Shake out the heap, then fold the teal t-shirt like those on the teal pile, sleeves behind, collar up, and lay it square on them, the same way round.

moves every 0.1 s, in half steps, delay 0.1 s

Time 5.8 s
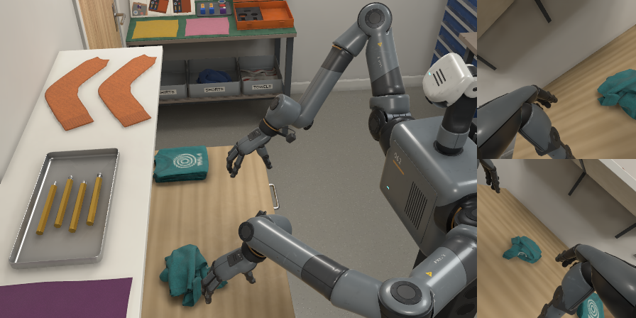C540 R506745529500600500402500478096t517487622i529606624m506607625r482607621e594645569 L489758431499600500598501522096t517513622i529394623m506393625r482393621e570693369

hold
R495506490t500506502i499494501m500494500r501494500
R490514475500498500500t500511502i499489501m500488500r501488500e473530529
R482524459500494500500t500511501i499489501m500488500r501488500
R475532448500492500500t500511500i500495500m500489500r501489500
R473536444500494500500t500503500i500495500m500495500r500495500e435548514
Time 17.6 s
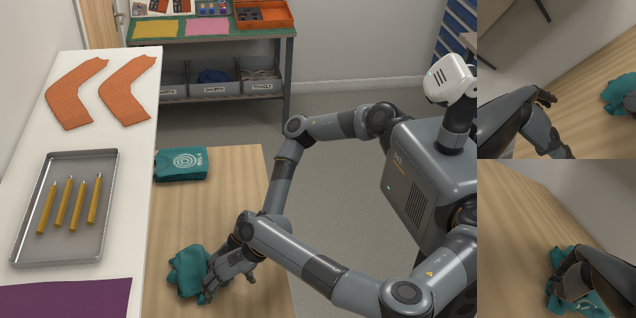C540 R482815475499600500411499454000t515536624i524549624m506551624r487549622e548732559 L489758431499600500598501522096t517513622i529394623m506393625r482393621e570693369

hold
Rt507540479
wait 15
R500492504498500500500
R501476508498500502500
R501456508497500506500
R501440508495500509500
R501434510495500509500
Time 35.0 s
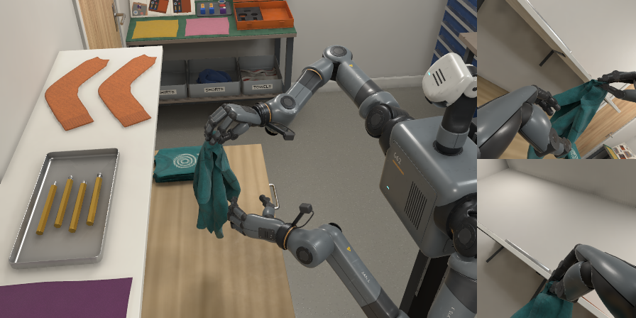C540 R481685489423550460455414477000t514537624i524548624m506552625r487548621e576688590 L502722469479514597598500521057t517490624i527417625m506416625r484416621e602761385

hold
hold
hold
hold
hold
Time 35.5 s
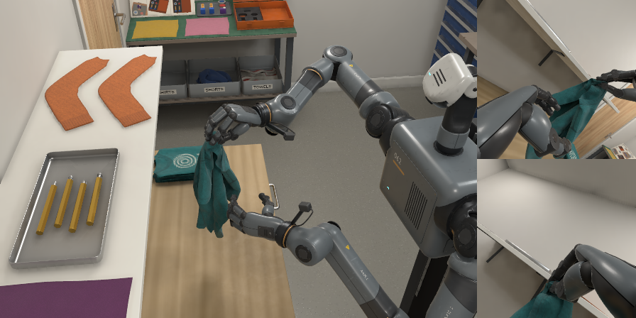C540 R481685489423550460456414477000t514537624i524548624m506552625r487548621e576688590 L502722470479514597598500521057t517490624i527417625m506416625r484416621e602762386

hold
hold
L491500509502502500500t500497500i500503500m500503500r500503500
L480500522502504500500t500496500i500505500m500505500r500505500
L469502537504508502500m500505500
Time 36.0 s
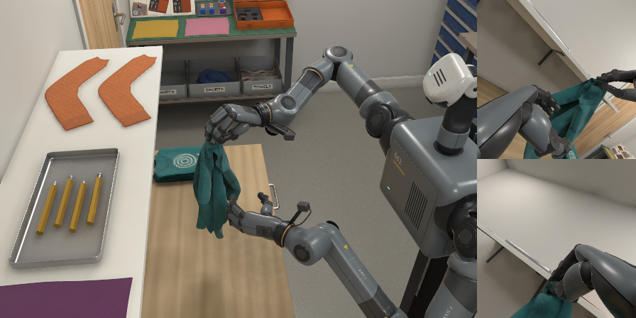C540 R481685489423550460456414476000t514537624i524548624m506552625r487548621e576688590 L501722471480513597598500520054t517489624i527418625m506418625r484417621e601762386

L466504549506510501500t500501500i500501500m500501500r500504500
L471504553504510500500t500492499i500504500m500502500r500502500
L477502556504510500500t500499500i500501500m500501500e460486524
L485500558t500494499i500504499m500503499e469494535
L489500555t500501500i500499500m500501500
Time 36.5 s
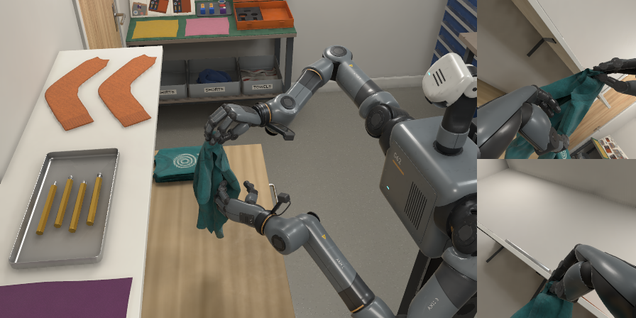C540 R481685489423550460456414477000t514537624i524548624m506552625r487548621e576688590 L493722485489509599599500511044t517483624i526423625m506422625r485422621e590759392

L494500549
L497500536e488500525
L500500518e493496507
hold
hold
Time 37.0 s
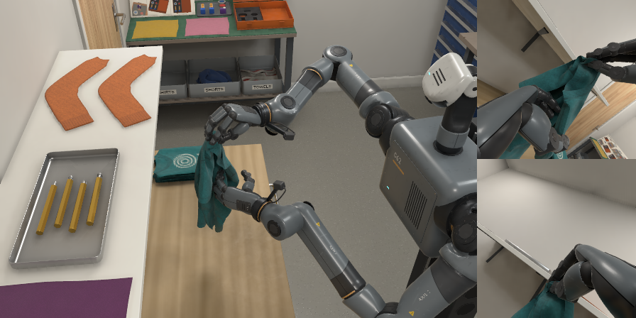C540 R481685489423550460456414477000t514537624i524548624m506552625r487548621e576688590 L492722495489509599599500511045t517484624i526422625m506423625r485422621e586759400

hold
hold
hold
hold
hold
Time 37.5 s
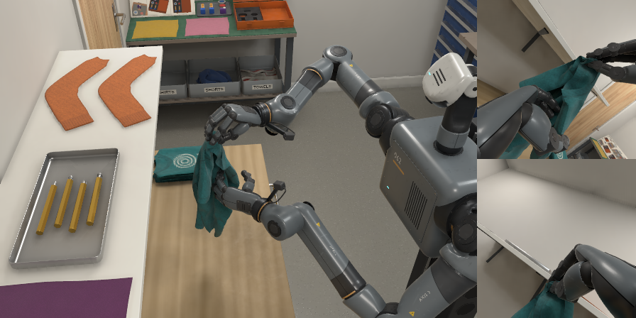C540 R481685489423550460456414477000t514537624i524548624m506552625r487548621e576688590 L492722495489509599599500511045t517484624i526422625m506423625r485422621e586759400

hold
hold
hold
hold
hold
